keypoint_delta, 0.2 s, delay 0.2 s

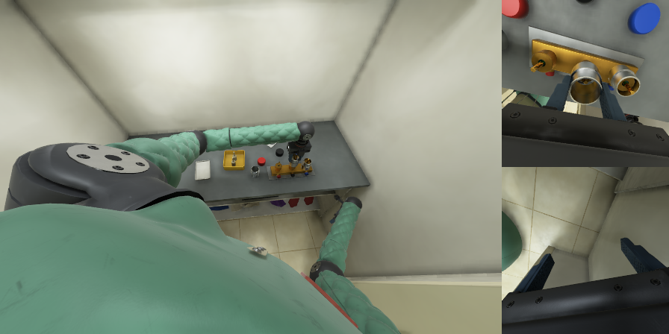R 568 1101 352, 0 100 0, 78 0 62, 110. L 243 748 563, 0 100 -1, 99 0 14, 46. Base. Head 34 55. Camera 1678, 0 83 56, 100 0 0

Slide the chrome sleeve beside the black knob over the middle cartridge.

R500500500 L499512499491499498510499501 B500500500
